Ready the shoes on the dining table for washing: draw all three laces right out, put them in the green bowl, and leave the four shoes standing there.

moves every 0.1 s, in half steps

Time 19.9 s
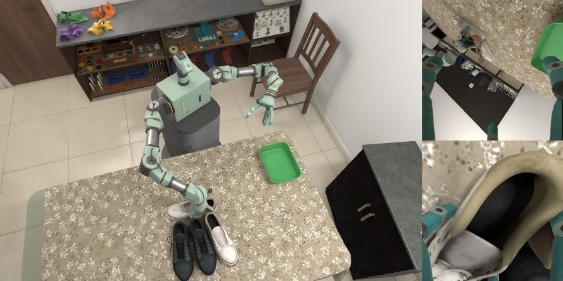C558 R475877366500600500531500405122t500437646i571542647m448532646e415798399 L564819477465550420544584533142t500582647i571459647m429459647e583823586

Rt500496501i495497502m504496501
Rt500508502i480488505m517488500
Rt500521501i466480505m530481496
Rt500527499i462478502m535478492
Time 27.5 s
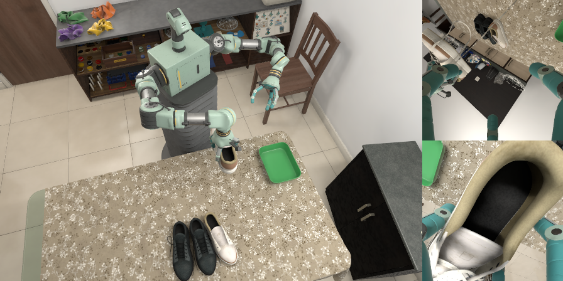C558 R505769402499600499403498475087t500436646i539532650m471530645e436710410 L561773470465550421544584533107t500565647i552470647m448470647e582772582

R545446563501580498500 L465618447t500493500i490505500m510506500
R544450560501576498500 L467616447t500492500i490505500m510506500
R537454554501568498500 L468612450t500491500i490506500m510506500
R526466538501548498500 L472596457501500498500t500491500i490506500m510506500
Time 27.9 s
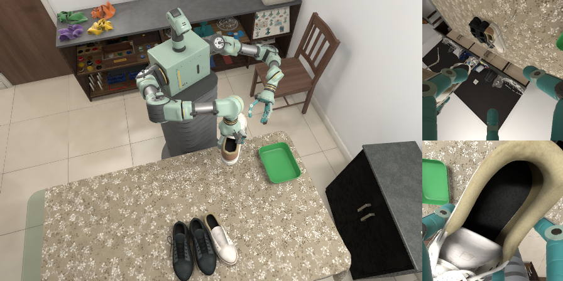C558 R513761412498600499402499520087t500436646i539532650m471530645e443706414 L556793461465549420544584533081t500554647i540477647m461477647e579783576

L475576467t500492500i489506500m511506500
L482546477t500490500i489506500m511506500
L489522488t500488500i494504500m505503500
L493508496t500488500i495503500m505503500
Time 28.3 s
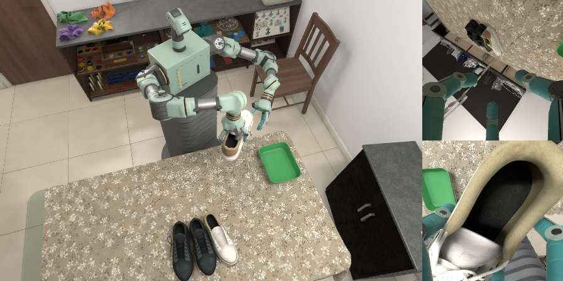C558 R515759415499600499405499531087t500436646i539532650m471530645e445705416 L554803457465550421544583533054t500542647i528484647m473484647e577790572

Lt500487500i497502500
Lt500497499i494503498m506504498
R497496503 Lt500490496i484509494m515509494
Lt500496499i497502499m503502499
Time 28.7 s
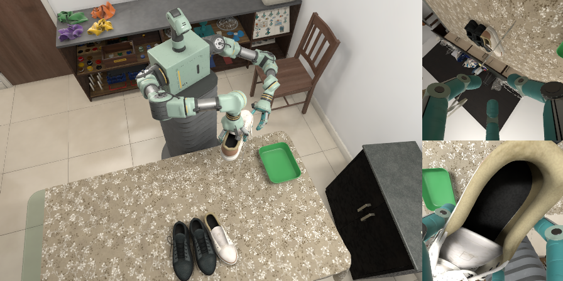C558 R515759415499600499405499531087t500436646i539532650m471530645e445705416 L553804457465550421544583533036t500531646i520488645m480488645e577790572

Lt500489498i492505497m509505497
Lt500501502i508496503m492496503
hold
hold
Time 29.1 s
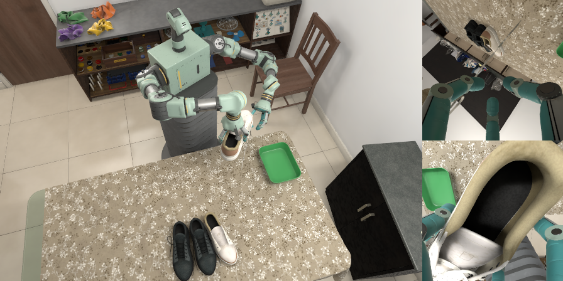C558 R515759415499600499405499531087t500436646i539532650m471530645e445705416 L553804457465550421544583533034t500527646i521488646m479488646e577790572

hold
Li501499500m499499500
hold
hold
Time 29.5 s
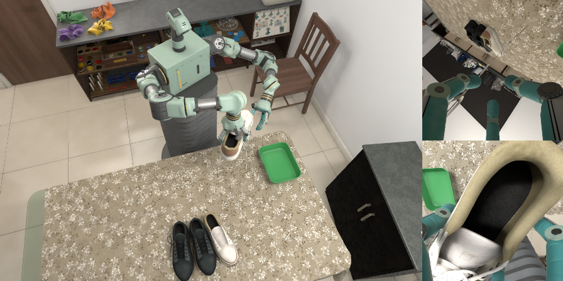C558 R515759415499600499405499531087t500436646i539532650m471530645e445705416 L553804457465550421544583533039t500528647i524486646m476486646e577790572

hold
hold
hold
hold
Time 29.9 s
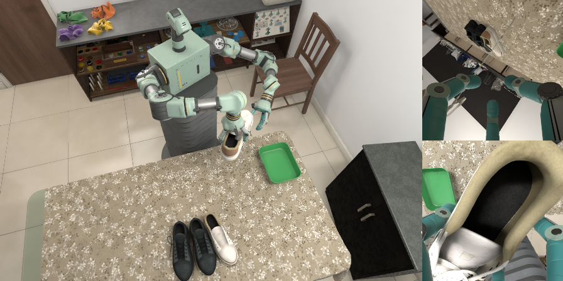C558 R515759415499600499405499531087t500436646i539532650m471530645e445705416 L553804457465550421544583533039t500528647i524486646m476486646e577790572

hold
hold
hold
hold
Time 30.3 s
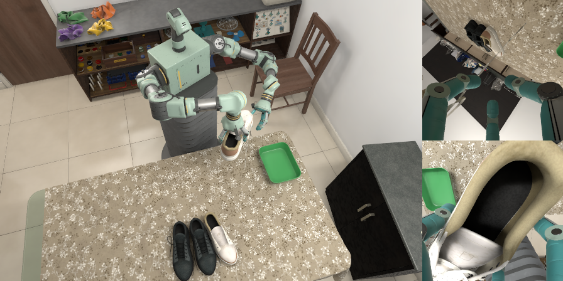C558 R515759415499600499405499531087t500436646i539532650m471530645e445705416 L553804457465550421544583533039t500528647i524486646m476486646e577790572

hold
hold
hold
hold
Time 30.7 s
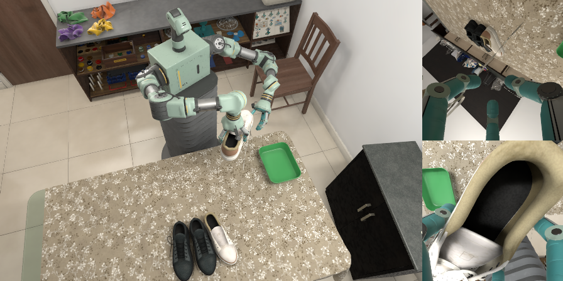C558 R515759415499600499405499531087t500436646i539532650m471530645e445705416 L553804457465550421544583533039t500528647i524486646m476486646e577790572

hold
hold
hold
L488508486493520468500
L481518469487542435500
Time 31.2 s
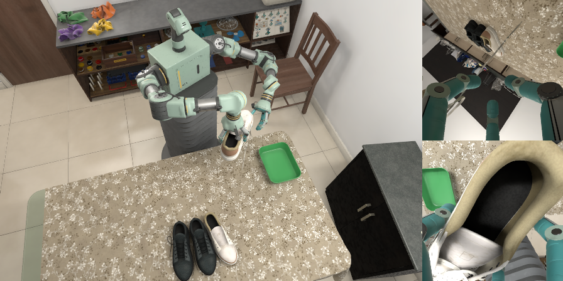C558 R515759415499600499405499531087t500436646i539532650m471530645e445705416 L553804456465550421546583532039t500528647i524486646m476486646e577790572

L473528453483560404500
L469532446479570390500
L466536443480576386500
L466536443480580386500
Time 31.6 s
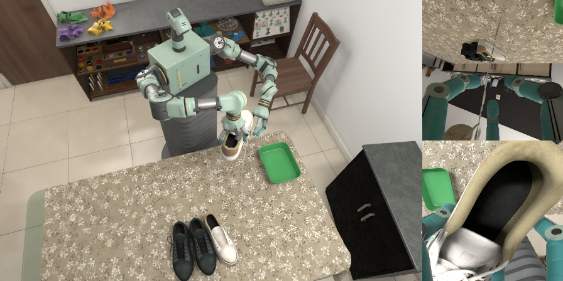C558 R515759415499600499405499531087t500436646i539532650m471530645e445705416 L550809450467559426583556508039t500528647i524486646m476486646e577792560

L468534443483586389500e489508398
L467534445484590392500e487502397
L467534445488590395500
L470532450491584405500
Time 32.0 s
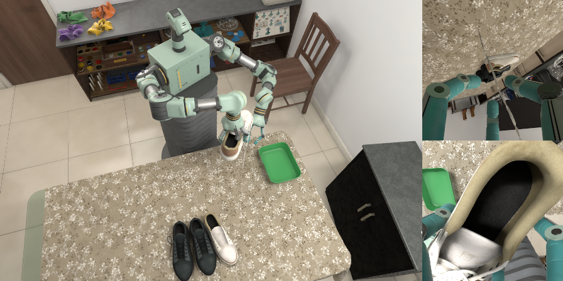C558 R515759415499600499405499531087t500436646i539532650m471530645e445705416 L546815442473570434593502464040t500528647i524486646m476486646e575793545

L476522463494562429500
hold
hold
L496500501
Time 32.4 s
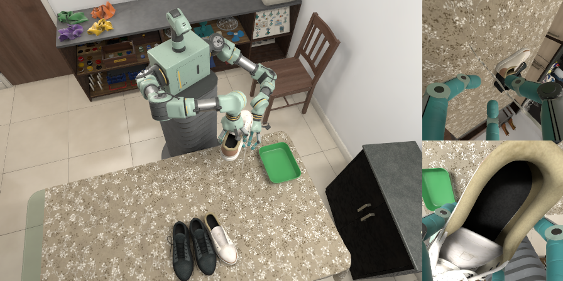C558 R515759414499600499405499531087t500436646i539532650m471530645e445705416 L543819436480577439571469437039t500528647i524486646m476486646e574792537

hold
hold
hold
hold
hold
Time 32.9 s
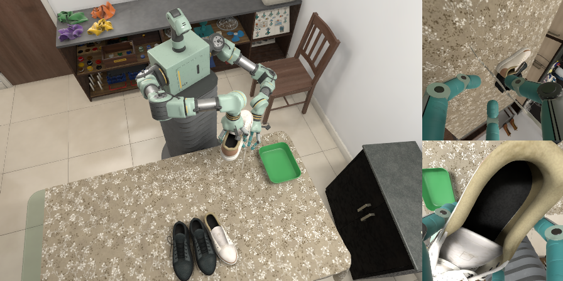C558 R515759415499600499405499531087t500436646i539532650m471530645e445705416 L543819436480577439571469437039t500528647i524486646m476486646e574792537

L487496489t500497499i497502499m503501499
L478496478498500499500t500491497i489506496m511506496
L473496466t500496499i496502499m504502499
L475498460t500491497i489506496m511507496
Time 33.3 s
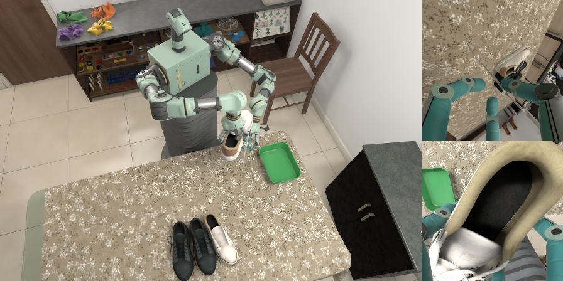C558 R515759415499600499405499531087t500436646i539532650m471530645e445705416 L541819434480576439571468437025t500522645i517490644m483490644e573793534

L478498457t500504502i505497503m495498503
L481498460t500504502
L486496470i507496503m493496503
L490496484
